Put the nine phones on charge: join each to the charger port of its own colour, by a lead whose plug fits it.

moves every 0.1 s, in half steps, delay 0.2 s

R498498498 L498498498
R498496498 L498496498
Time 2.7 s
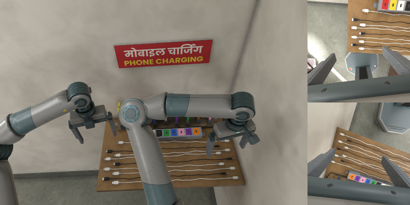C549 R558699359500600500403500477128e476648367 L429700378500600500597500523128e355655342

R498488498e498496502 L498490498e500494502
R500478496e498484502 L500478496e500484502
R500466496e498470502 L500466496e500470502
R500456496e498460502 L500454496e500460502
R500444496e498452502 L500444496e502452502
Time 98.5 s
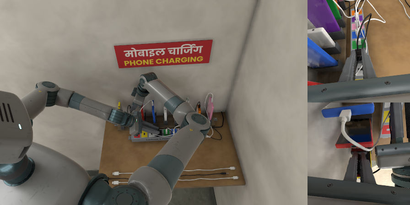C549 R455741449459591509478500402008e527677370 L490762425574566508507504400015e363682429

L500494498
Le506494502
hold
hold
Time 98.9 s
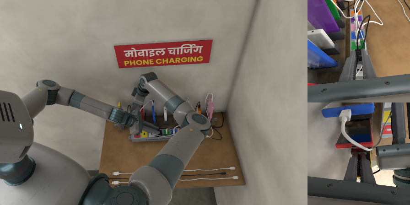C549 R455741449459591510478500402008e527677370 L491761424574567507506504400015e364681429

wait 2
L500502500
L500506502
L500510500
L500514500
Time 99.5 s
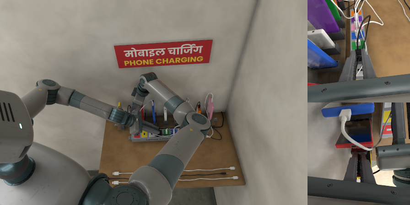C549 R455741449459591510478500402008e527677370 L491761425574567507506504400015e364680429

L498516498
L496522498502498500500
L496522500
hold
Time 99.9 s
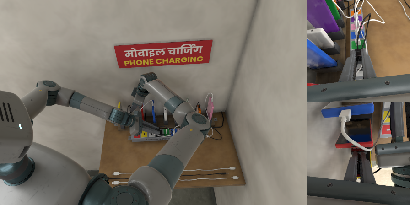C549 R455741449459591510478501402008e527677370 L491762425575566507506504400015e364682429

hold
hold
hold
L498512506
L498504506
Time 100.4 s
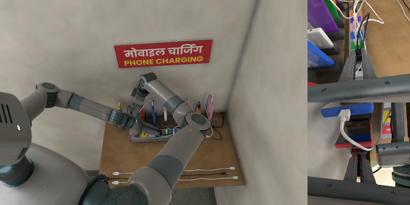C549 R455741449459591510478501402008e527677370 L491762424576565507506504400015e363684428

L498496506500494506500
L500488506500490506500
L508488506500486504500e510504498
Re498496504 L514490507502484502500e514514493
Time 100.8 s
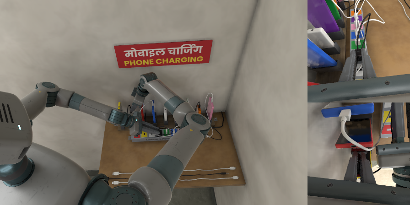C549 R455741449459591509478500402008e527677370 L491762425574566509508504400015e363683428

L514498505
L510504504
L504508502
L500508498
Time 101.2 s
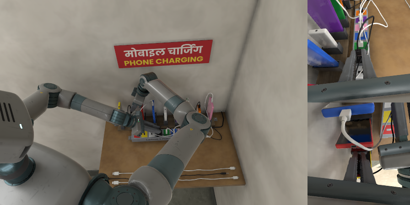C549 R455741449459591509478500402008e527676370 L493761426573567514515504401015e365685428

L492506492
L487502483500504498500
L479500475500508500500
L475498469500510500500
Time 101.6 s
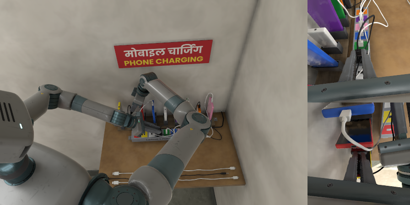C549 R455741449459591509478500402008e527676370 L492762425573567514515504401015e364686427

L475498469500512500500
L477500473498512500500
L485498481
hold
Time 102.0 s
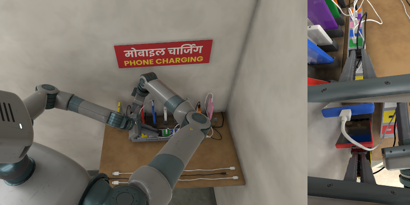C549 R455741449459591510478500402008e527676370 L488762421574567510509504400015e361685427

L506498504500502500500
L515498519
L521498527
L519498527
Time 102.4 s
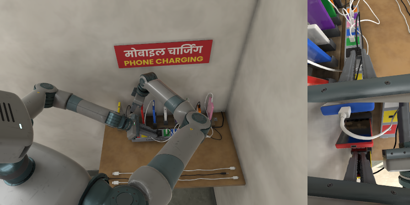C549 R455741449459591510478500402008e527676370 L488762421574567507507504400015e361684428

L513498519
L506498508
hold
hold
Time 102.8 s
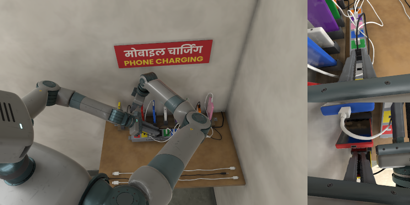C549 R455741449459591509478500402008e527676370 L491762425574567507507504400015e364681429

L500502498
L500506498
L498514498
L498516498
L498514498
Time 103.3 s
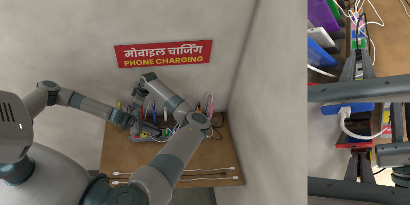C549 R455741449459591509478500402008e527676370 L491762425574567508507504400015e364682429

L498514498
hold
hold
R502514496 L498518498
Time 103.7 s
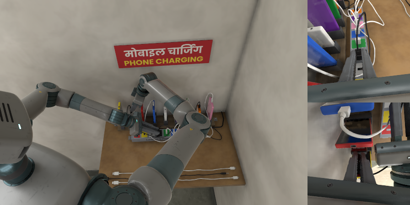C549 R455741449459591510478501402008e527676370 L491763425575565508506504400015e363683428

R502522496 L498524498
R502530496 L496530498
R502536496 L496532498
L496528498
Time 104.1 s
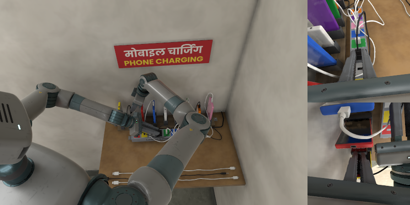C549 R455742449458590510478501402008e527677370 L491764425575565508507504400015e363684428

hold
hold
R502516496 L498514496
R502504496 L498504496
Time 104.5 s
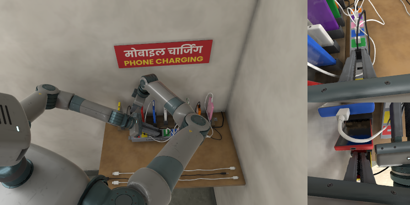C549 R455743449458590510478501402008e527677370 L491765425576564508507504400015e363685427

R502500496 L498498496
R502496496 L498494496
hold
hold
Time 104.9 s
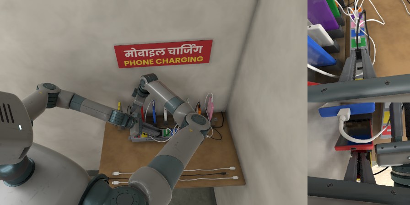C549 R455743449458590509478500402008e527677370 L491765425575566507507504400015e364684428

R500496494
hold
R500496496500500500500
hold
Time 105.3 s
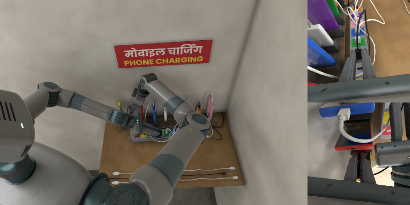C549 R455743449459591509478500402008e527677370 L491765425574567508507504400015e364683428

hold
hold
R498498496 L498496496
R498500496500500498518 L498500496500500500517
hold
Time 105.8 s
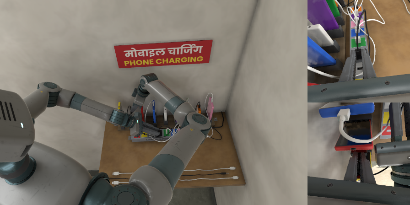C549 R455743449459591509478500402008e527677370 L491765425574567508507504400015e364683428

hold
R500500498500500500500
R502498498 L500498498
R506488492 L494486498e500486506
